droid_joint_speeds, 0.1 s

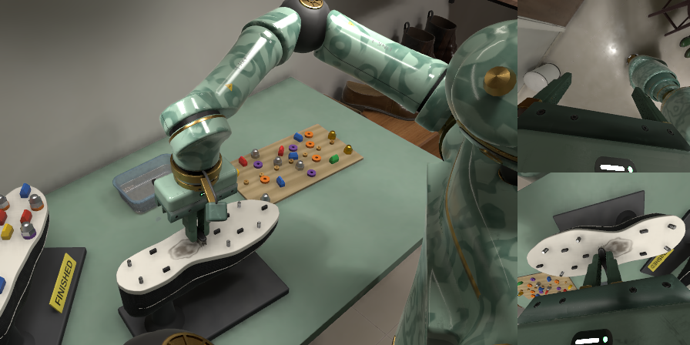R joints 118 19 -100 99 -111 103 -93, 483 -54 186, 6 -5 -100, 65 76 1, 11. L joints 126 13 70 109 23 116 14, 202 580 301, 0 0 -100, 0 -100 0, 110. Torso joints 258. Base. Camera 273 466 787, 16 -74 -66, -97 -23 2

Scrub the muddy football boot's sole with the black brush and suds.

[-0.01, -0.19, -0.01, -0.31, 0.03, 0.00, -0.13, 1.00, 0.00, -0.01, -0.01, 0.01, 0.00, 0.00, 0.00, 0.00, 0.000, 0.000, 0.000, 0.00]
